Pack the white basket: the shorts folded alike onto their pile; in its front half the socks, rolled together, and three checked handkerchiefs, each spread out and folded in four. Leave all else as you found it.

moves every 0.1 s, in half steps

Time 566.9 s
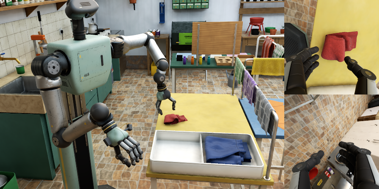C522 R485657477554574461560433456040t500470645i523528647m500528647r477528647e397666539 L534690661521598502598479506068t500544645i523458647m500458647r477458647e504584724

L497498500
hold
Lt500498500i500502500m500502500r500502500
L496506501500502503500t500495500i500505500m500505500r500505500
L494514502499504506500
L494516502499504506500t500499500i500501500m500501500r500501500
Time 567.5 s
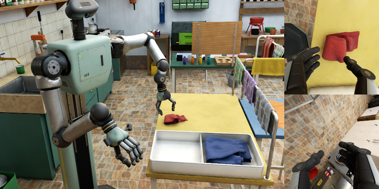C522 R485657477554574461560433456040t500470645i523528647m500528647r477528647e397666539 L534691662519598501598481504062t500541645i523461647m500461647r477461647e505584724

L494516502499504506500t500496500i500502500m500502500r500502500
L494516502499504508500t500499500
L496516501501504507500t500498500i500501500m500501500r500501500
L494516499499504506500t500495500i500503500m500503500r500503500
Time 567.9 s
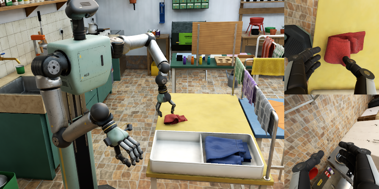C522 R485657477554574461560433456040t500470645i523528647m500528647r477528647e397666539 L533696662513599500599487501059t500539645i523463647m500463647r477462647e506584723

L494516502500506503500t500499500i500501500m500501500r500501500
L493516503500506503500t500496500i500503500m500503500r500503500
L493516503t500501500i500501500m500500499r500501500
L494516502500504500500i500500499m500499500
